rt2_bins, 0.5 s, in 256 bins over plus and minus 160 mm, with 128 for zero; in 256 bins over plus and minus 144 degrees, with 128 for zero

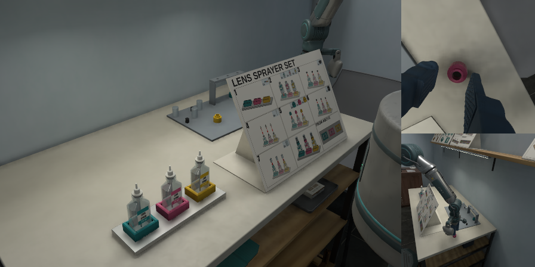R 540 -405 50, -1 0 -100, -77 -64 0, 38. Base. Camera 2 714 532, 61 -63 -48, -72 -70 -1

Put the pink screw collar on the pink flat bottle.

0 129 129 104 128 128 128 146 128 128 128
